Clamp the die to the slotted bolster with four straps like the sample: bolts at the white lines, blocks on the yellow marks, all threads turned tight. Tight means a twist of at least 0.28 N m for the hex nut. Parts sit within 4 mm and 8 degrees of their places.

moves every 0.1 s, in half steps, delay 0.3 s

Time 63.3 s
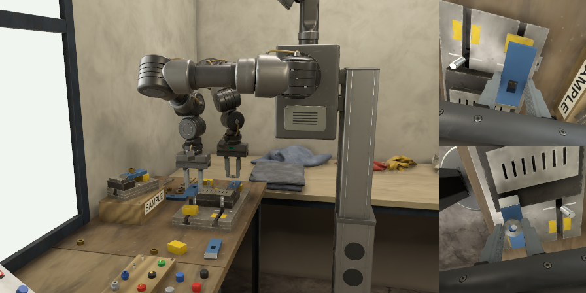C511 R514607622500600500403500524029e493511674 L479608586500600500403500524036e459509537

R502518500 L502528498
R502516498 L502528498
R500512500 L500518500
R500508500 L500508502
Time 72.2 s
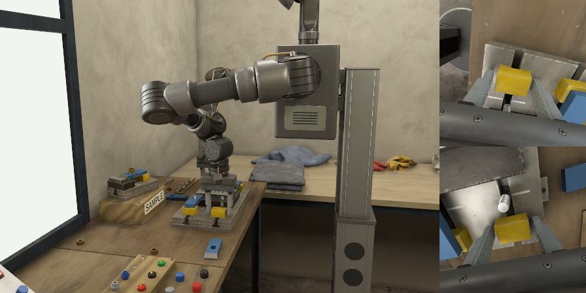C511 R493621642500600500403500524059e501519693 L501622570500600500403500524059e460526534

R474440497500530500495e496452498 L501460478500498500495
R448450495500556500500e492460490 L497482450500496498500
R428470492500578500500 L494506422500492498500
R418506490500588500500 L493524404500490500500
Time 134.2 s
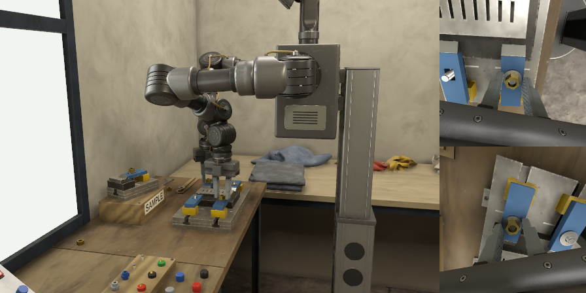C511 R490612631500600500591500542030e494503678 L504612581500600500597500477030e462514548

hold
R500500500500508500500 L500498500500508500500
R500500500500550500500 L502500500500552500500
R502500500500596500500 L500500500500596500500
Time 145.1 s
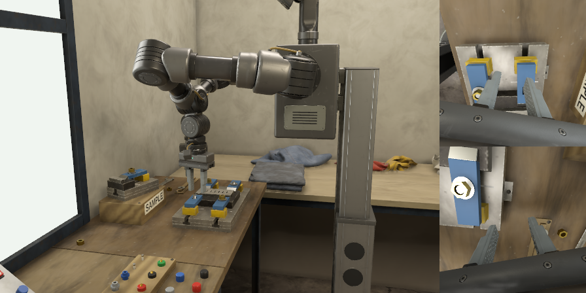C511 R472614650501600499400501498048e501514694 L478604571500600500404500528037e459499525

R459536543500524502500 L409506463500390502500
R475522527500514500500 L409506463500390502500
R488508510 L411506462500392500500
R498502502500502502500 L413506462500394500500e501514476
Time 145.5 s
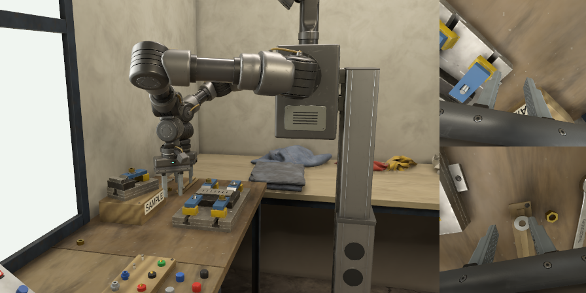C511 R461624663501600500402501521048e502522694 L459605563500600500414500449037e459501512

L413506460500394502500
L411504462500394502500
L415506464500396500500
L421504468500406500500
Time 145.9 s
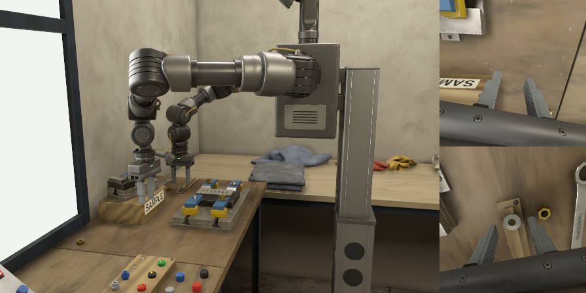C511 R460625664500600500403500524048e502522694 L439606555500600500478500403037e460505507

L443504476498430502500
L466502485498458502500
L484500496500480502500
hold
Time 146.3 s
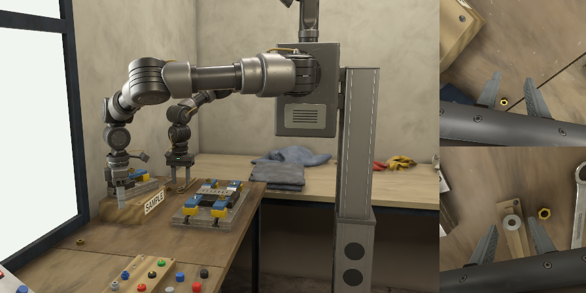C511 R459625664500600500403500524048e502522694 L423607548501600500544500410037e460511508

hold
hold
R500506500
R502512500
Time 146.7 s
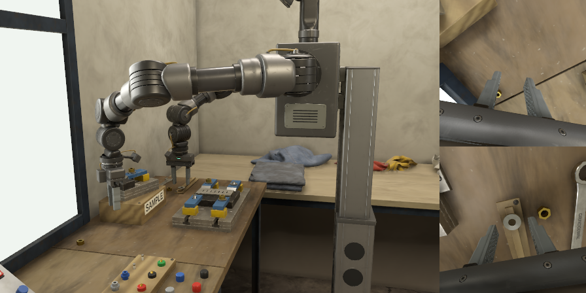C511 R460625664500600500403500524048e502522694 L421607547500600500552500415037e460511508

R502518500
R500520500502500500500
R500516498
R500510498 L500500498
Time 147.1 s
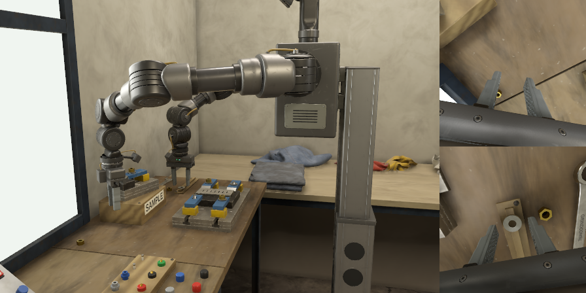C511 R460627664500600500403500524048e502524693 L421607547500600500552500414037e460511508

hold
hold
R502498500500500500460
R500500500500500500460
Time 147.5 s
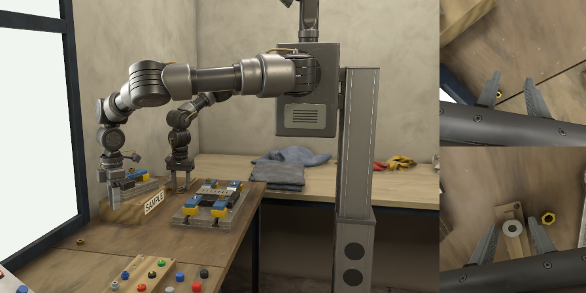C511 R460630664500600500403500524048e502526692 L421607547500600500552500414037e460511508

R500500500500500500460
R500500500500500500470
R500498500
R500490500
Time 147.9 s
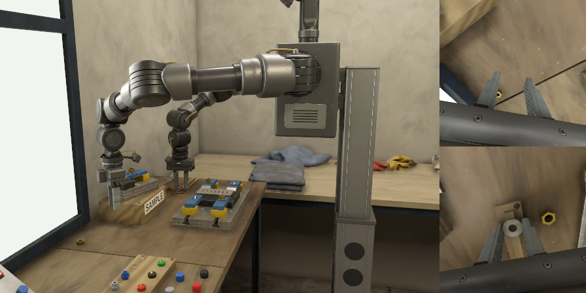C511 R460630664500600500403500524029e502526692 L421607547500600500552500414037e460511508

R500478500
R502472500
R502472500
R500482500
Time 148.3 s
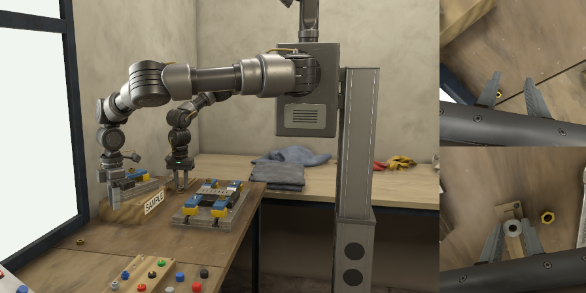C511 R460628664500600500403500524029e502524693 L421607547500600500552500414037e460511508

hold
hold
R505496482
R511490460
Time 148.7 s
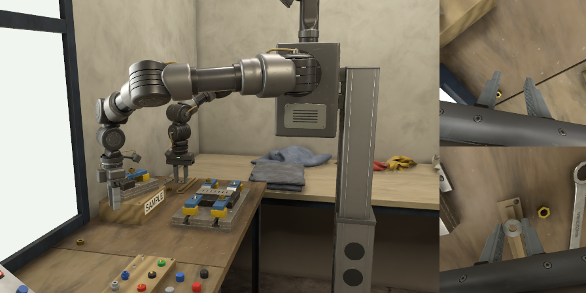C511 R460624664500600500403500524029e502522694 L421607547500600500552500414037e460511508

R518482433
R522476411
R523472403e477488453
R523474403e479486451
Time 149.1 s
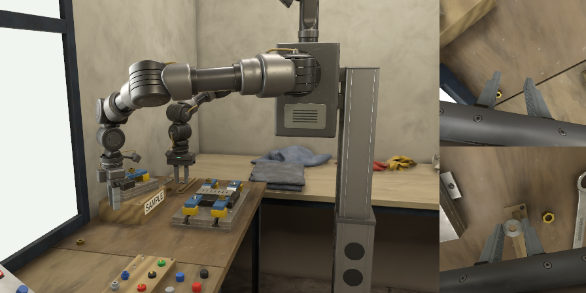C511 R462622656500600500403500524029e501521691 L421607547500600500552500414037e460511508

R525474403e478490445
R525474401e478494439
R523474403e480494435
R525474401e482492430
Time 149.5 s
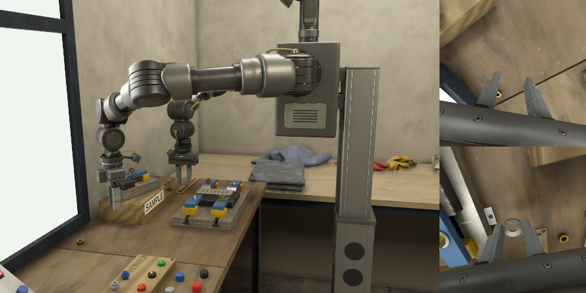C511 R467616635500600501403500524029e496519680 L421607547500600500552500414037e460511508

R525474401e484478426
R525476403e486472420
R523478403e490476414
R523482403
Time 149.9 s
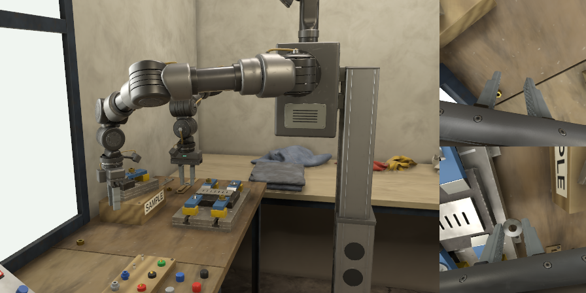C511 R472610614500600500403500524029e491517665 L421607547500600500552500414037e460511508

R523484409
R522490419
R514494442
R509496464498500500500
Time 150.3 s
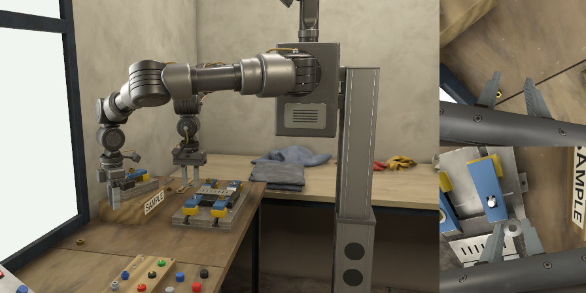C511 R477606593500600501403500524029e490514647 L421607547500600500552500414037e460511508

R504498484
hold
hold
hold
